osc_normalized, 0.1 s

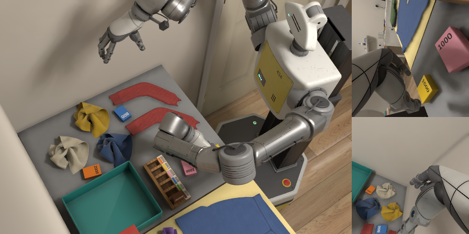R 677 -81 484, 0 0 -100, 100 0 0, 104, tips 9 -10 133, 25 112 135, 7 113 135, -11 113 131. L 409 142 58, -65 -17 -74, 25 -97 0, 40, tips 12 -12 134, 16 -89 136, 7 -47 80, -11 -43 71. Base. Camera 873 760 1504, -22 -47 -85, -94 34 6

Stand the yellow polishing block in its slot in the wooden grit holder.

[0.000, 0.000, 0.000, 0.000, 0.000, 0.000, -1.00, 0.000, 0.000, 0.000, 0.000, 0.000, 0.000, 0.000, 0.000, 0.000, 0.000, 0.000, 0.000, 0.001, -0.002, -0.020, 0.000, 0.000, 0.000, 0.23, 0.000, 0.000, 0.000, 0.000, 0.000, 0.000, 0.000, 0.000, 0.000, 0.000, 0.000, 0.000, 0.000, 0.000, 0.000]
